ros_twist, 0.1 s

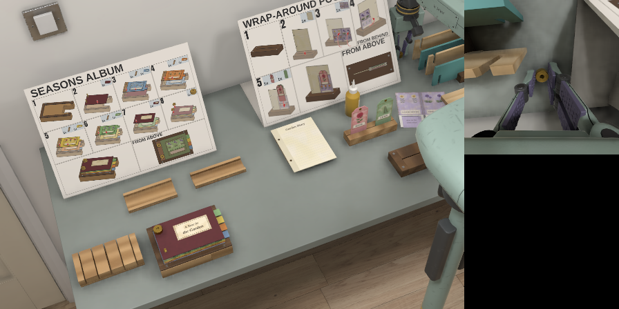R 835 -239 21, 1 4 -100, 13 99 4, 20. Base. Camera -391 688 1337, 62 -19 -76, -39 -92 -9

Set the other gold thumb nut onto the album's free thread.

twist: {linear: {x: -0.003, y: -0.007, z: 0.070}, angular: {x: 0.00, y: 0.00, z: 0.00}}
gripper: {position: 0.012}
cmd_vel: {linear: {x: 0.000, y: 0.000}, angular: {z: 0.00}}
